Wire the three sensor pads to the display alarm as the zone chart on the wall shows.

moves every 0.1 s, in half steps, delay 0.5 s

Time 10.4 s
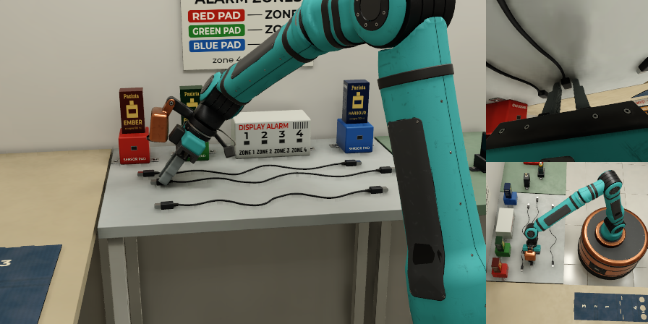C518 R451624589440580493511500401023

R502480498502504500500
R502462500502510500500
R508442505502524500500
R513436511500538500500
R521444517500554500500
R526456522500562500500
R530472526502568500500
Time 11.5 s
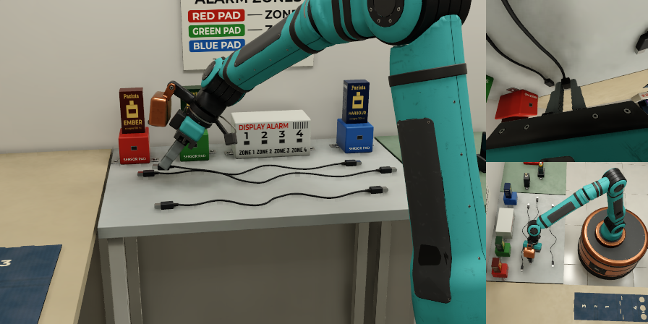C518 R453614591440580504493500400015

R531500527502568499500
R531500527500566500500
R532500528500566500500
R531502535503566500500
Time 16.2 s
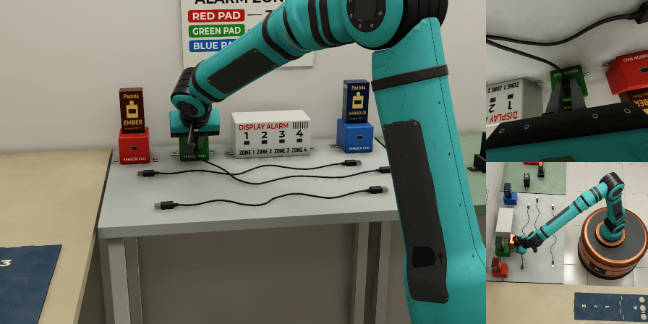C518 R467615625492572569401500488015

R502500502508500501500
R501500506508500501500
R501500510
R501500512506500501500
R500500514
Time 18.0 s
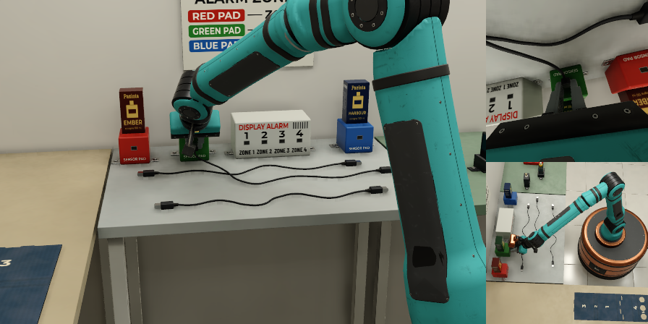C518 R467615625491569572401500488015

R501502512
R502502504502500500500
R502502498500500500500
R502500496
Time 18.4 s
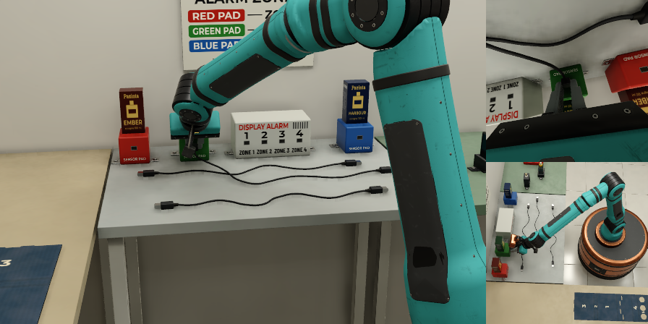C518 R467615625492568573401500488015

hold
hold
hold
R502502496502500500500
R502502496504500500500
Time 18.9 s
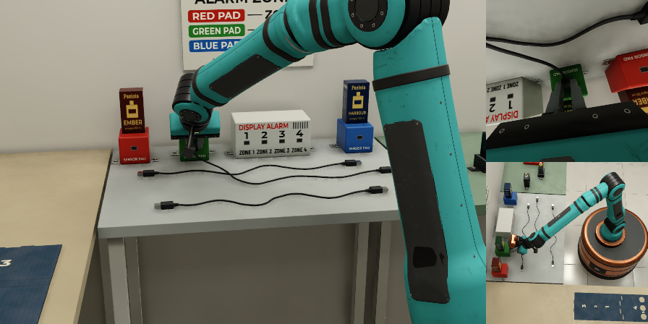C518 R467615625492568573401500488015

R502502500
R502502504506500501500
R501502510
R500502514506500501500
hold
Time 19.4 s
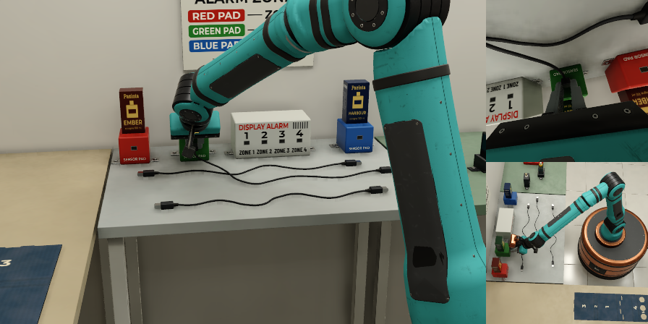C518 R467615625491568573401500488015

R501502512
R502502504500500500500
R502502498498500500500
R502502496
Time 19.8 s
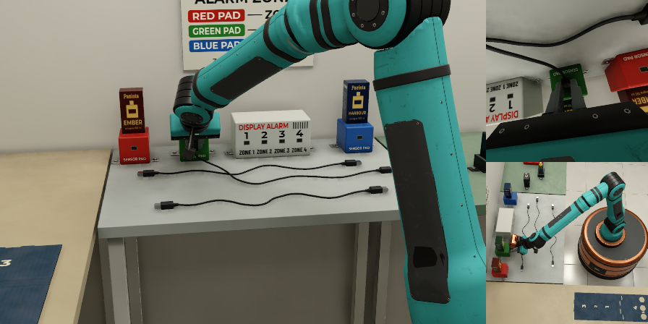C518 R467615625491566575401500488015

hold
hold
R502496498500500500500
hold
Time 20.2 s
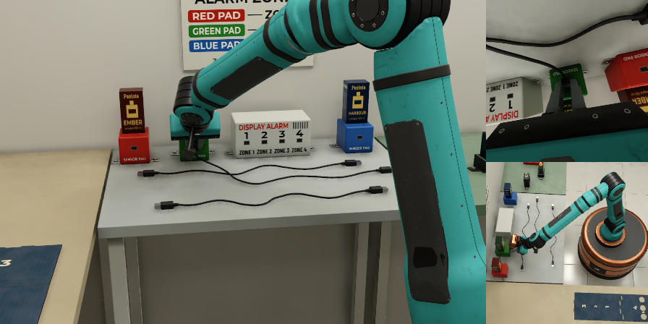C518 R467615625491566575401500488015

hold
hold
R502496498500500500515
hold
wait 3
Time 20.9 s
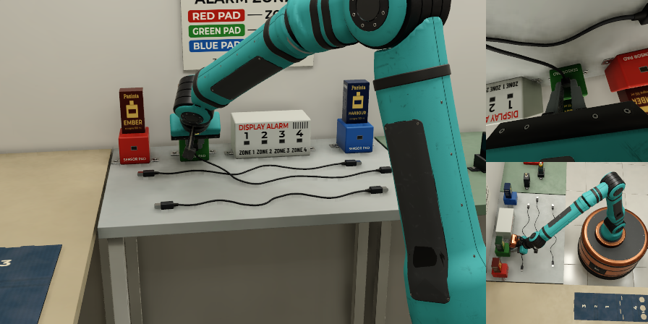C518 R467615625491566575401500488015

R503488488500506500500
R509476477500512500500
R529460461498526500500
R555450451496538502500
R593458454494548502500
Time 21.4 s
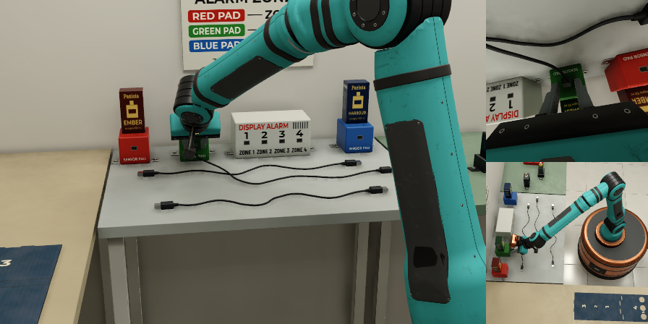C518 R467615625491566574401500488030

R628474463494554502500
R651494472492558501500
R663502479492560501500
R663506479492560502500
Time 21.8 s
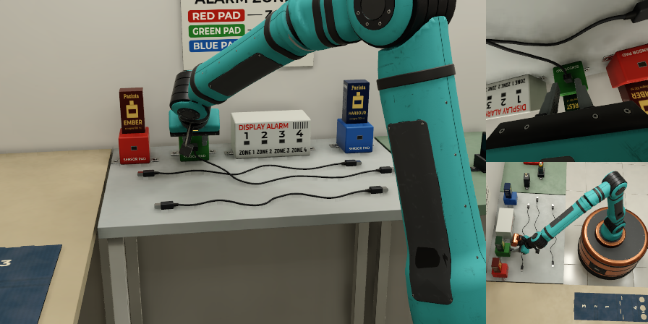C518 R469611621497567575400500496030

R664504481492558502500
R663504480493558503500
R663504479493558504503
R662504480493558504500
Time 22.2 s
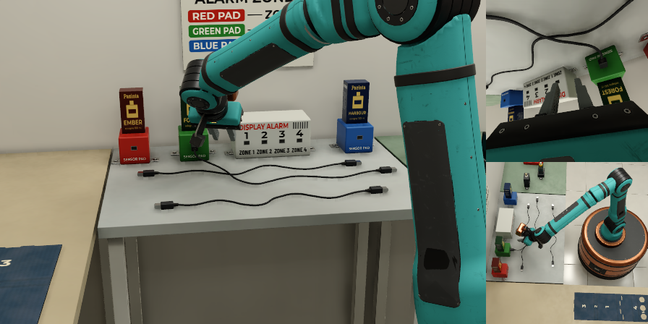C518 R486607616516569571402499522030

R659504479494558505500
R659504481494558505500
R658504480494556506500
R659504480495556506500
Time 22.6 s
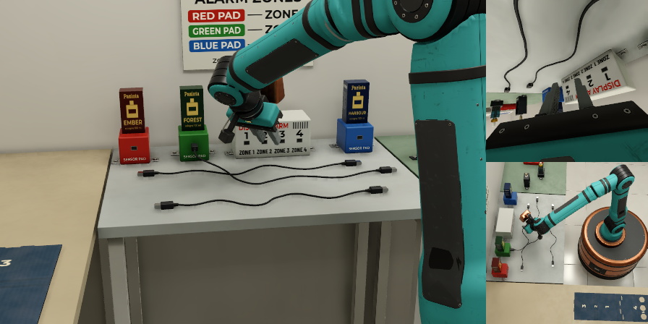C518 R516608612538573557417499556031

R657504480495556507500
R648504480497554505500
R633504482496548505500
R607504484497538503500
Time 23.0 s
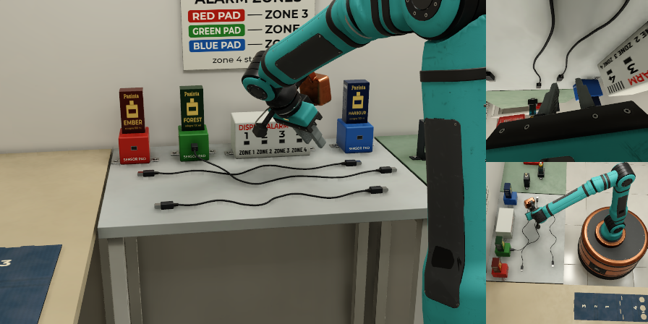C518 R542609609552576540440499580033

R581502489497530503500
R551500492500518502500
hold
hold
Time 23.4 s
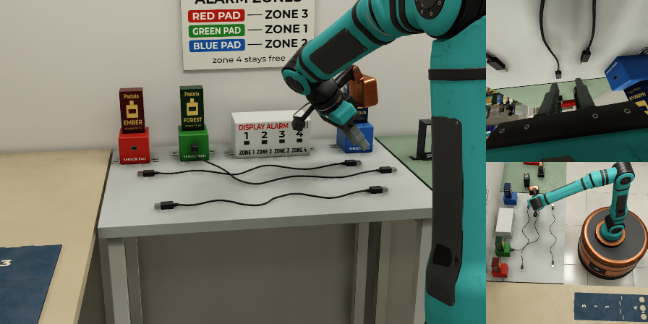C518 R567610606558579521467499594033

hold
hold
hold
hold
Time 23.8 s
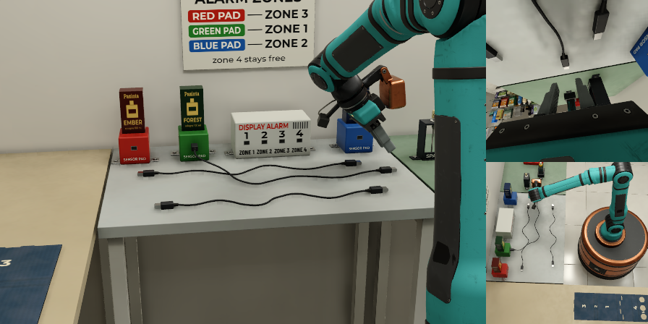C518 R580611604558581510483500599033

R498498500
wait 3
R496510499500502498500
R494524501500506498500
R491542503
R491552503500506500500
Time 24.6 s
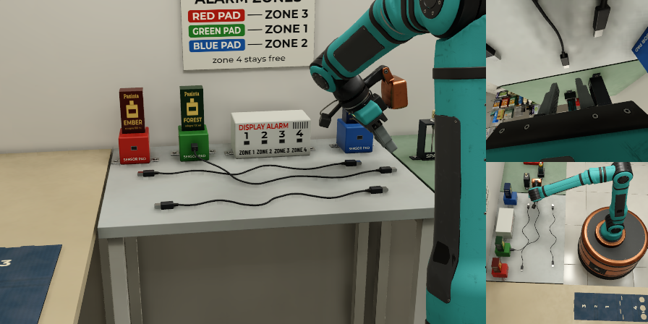C518 R581611604559580510483500599033

R494552501500504500500
R496546499
R498534500
R500520498
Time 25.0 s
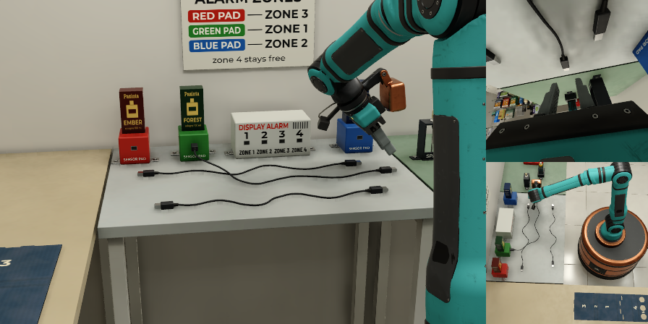C518 R580613605560580509485500599033

R500510498
hold
hold
R500498498500500500467
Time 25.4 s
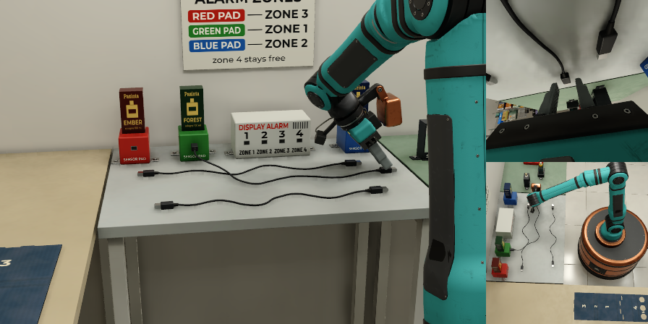C518 R579622605560580507487500599033

hold
hold
hold
hold
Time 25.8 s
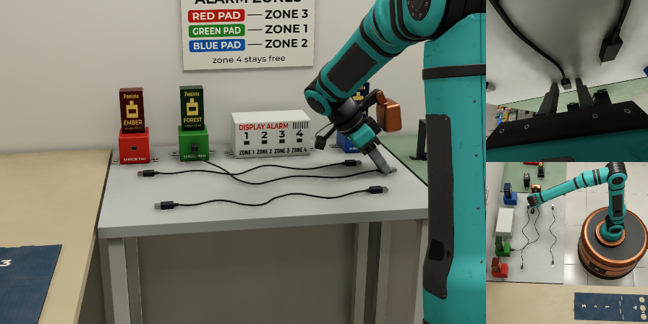C518 R579624605560580507487500599033

hold
R498478498500496500500
R496458499500492500500
R480430499500478500500
R459420502502464500500
R426432504502448500500
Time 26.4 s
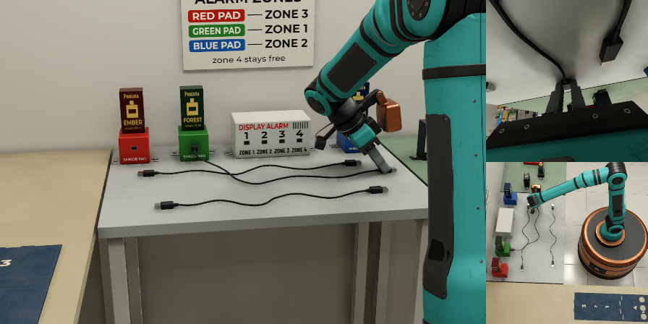C518 R579624605560580507487500599015

R398456507502438500500
R378482508500432500500
R368494510500428500500
R364500508500428500500
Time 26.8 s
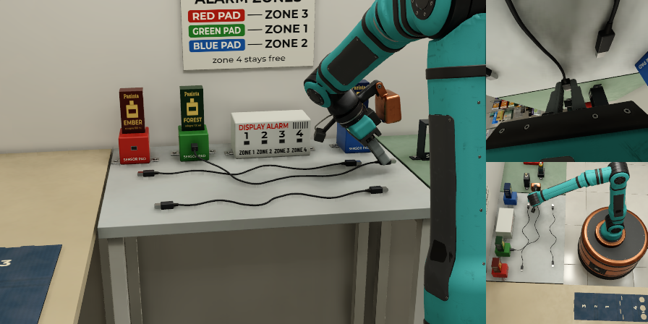C518 R577618605559580511481501598015

R363502509502428501500
R364502509502428501500
R364502509500428503500
R365502509500428503500
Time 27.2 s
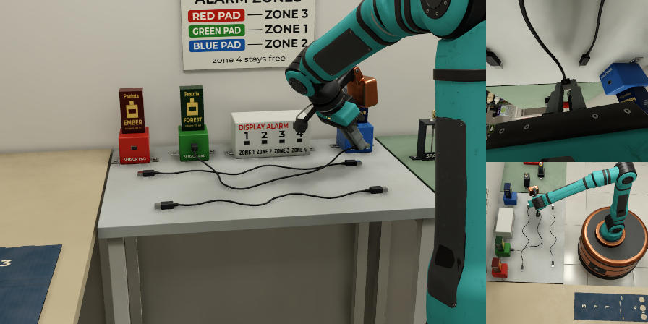C518 R564611607553580528453500588015

R364502510499428503500
R364502509501426502500
R368504513501428502500
R385512525500434502500
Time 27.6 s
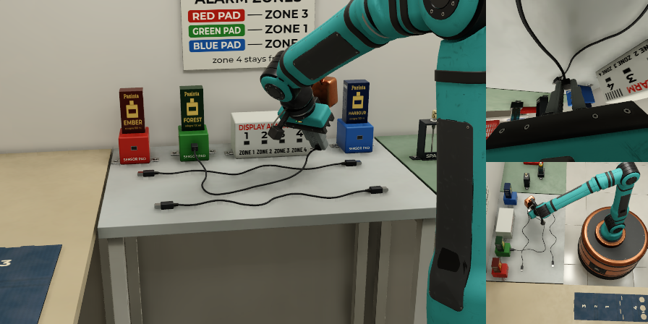C518 R539611609536579549418501558015

R408518538500446502500
R440522545500460502500
R467520539500474502500
R488514527
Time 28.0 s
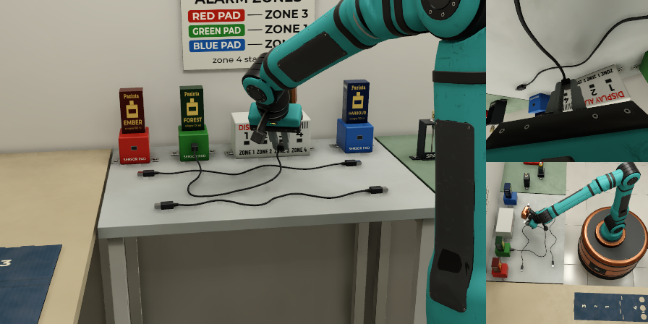C518 R516611610513580559402501520015

hold
hold
hold
hold
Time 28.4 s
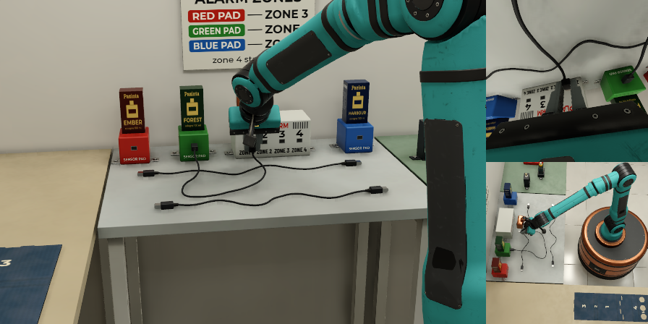C518 R501614616494580560401501489015

hold
hold
R502496498
hold
hold
